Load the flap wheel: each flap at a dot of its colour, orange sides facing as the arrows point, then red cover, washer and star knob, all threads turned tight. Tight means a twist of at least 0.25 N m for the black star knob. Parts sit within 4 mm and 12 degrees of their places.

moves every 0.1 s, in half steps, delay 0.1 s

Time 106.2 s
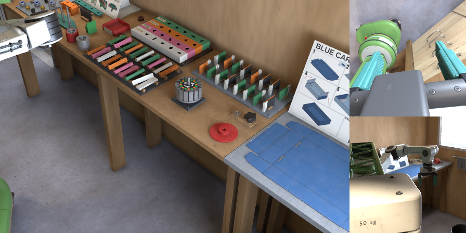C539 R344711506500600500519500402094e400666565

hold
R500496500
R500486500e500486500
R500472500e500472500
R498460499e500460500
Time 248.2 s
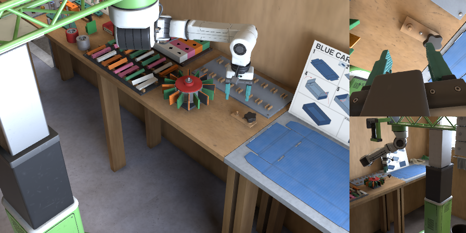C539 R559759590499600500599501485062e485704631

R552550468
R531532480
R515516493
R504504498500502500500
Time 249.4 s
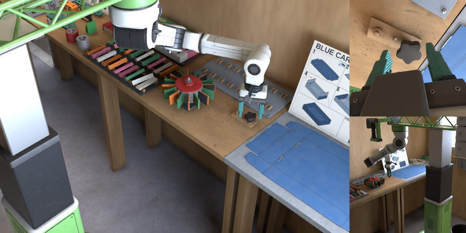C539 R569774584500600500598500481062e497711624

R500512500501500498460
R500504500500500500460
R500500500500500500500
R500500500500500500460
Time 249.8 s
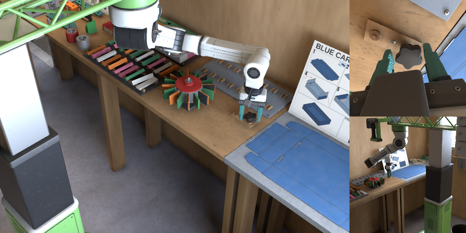C539 R569776584500600500598500481049e497712623

R498498499500500500460
R498496499500500500490
R500482500500500500490e503490507
R498462503500498500490e502480514
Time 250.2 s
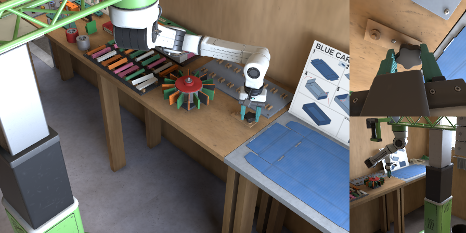C539 R569776584500600500598500481043e497712623

R486432510500492500500e492474521
R470408518500484500500e476470527
R448398532500470500500e451470532
R427404544500458500500e430456541
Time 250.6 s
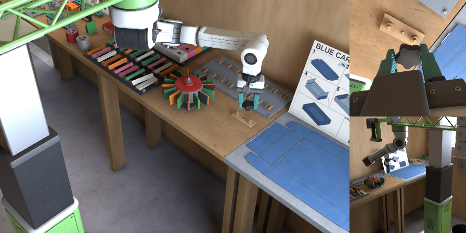C539 R565760587500600500599500489043e494707627

R408430558499448502500e403456542
R394460568499442502500e381458534
R387484570499438502500e364466520
R386494569499436502500e359482499
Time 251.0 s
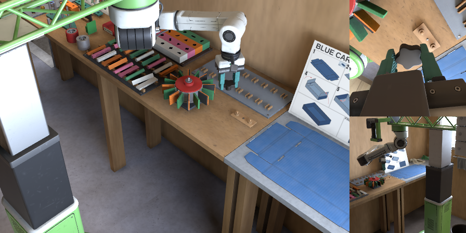C539 R545748599501600500596499528043e475699635

R389500568499438502500e357496481
R394500568500440500500
R408500558502448501500
R425502545502458501500
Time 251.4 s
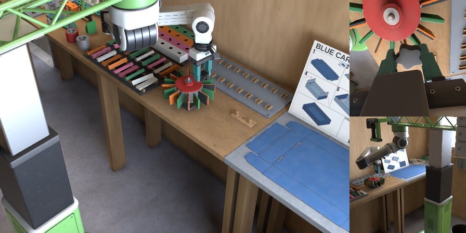C539 R522748613501600500575500567043e445697631

R448508532499470502500
R468512521499482502500
R486510510500492500500e483496493
Re496494499
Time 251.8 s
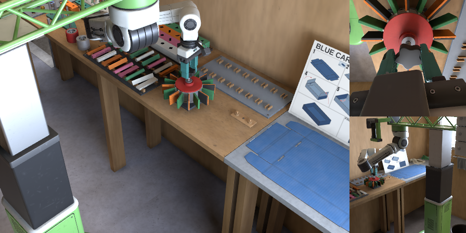C539 R512749619500600500560500580043e431698625

hold
hold
R500502500
R500506500
R500510500
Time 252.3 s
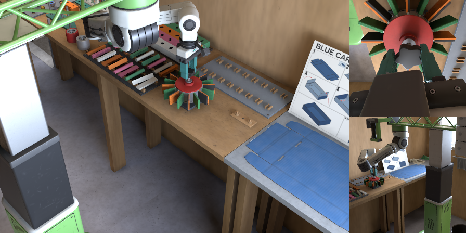C539 R512750620500600500560500580043e430698625

R500512500
R498510499
R498508499502508501500
R500504500502548501500
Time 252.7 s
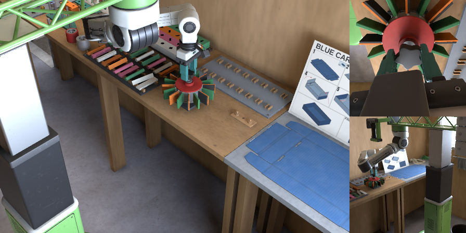C539 R512752620500600500560500580043e430699624

R499500502500592500500e500454522
R499500502500616500500
R499500502500620500500
R499500502500622500500e506444523
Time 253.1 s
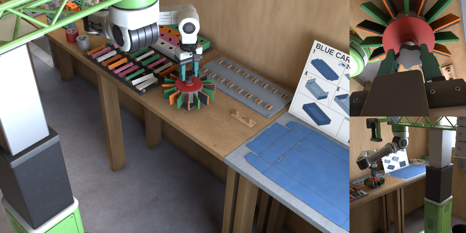C539 R512753620500600500593500536043e430692627

R502500501500622500500
R502500501500620500500
R502500501500620500500e512454518
R502500501500618500500
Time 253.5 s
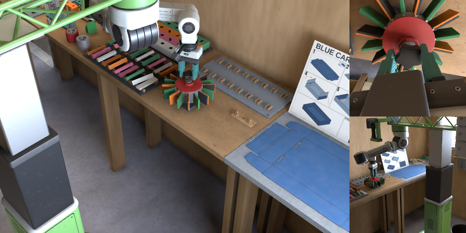C539 R512753620500600500587500452043e431681632

R502500501500616500500e508472510
R500500500500614500500e503492502
R500500500500616500500e500500500
R500500500500616500500e498504499
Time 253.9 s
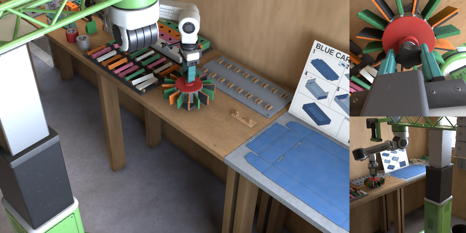C539 R512753620500600500522500402043e433675634

R500500500500614500500
R500500500500614500500e500502500
R500500500500616500500
R501500498500616500500e497510498
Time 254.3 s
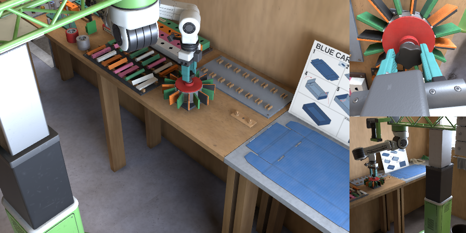C539 R513753620500600500442500419043e434675634

R500500500500614500500
R500500500500614500500e500500500
R500500500500614500500e497500500
R500500500500614500500e496504499
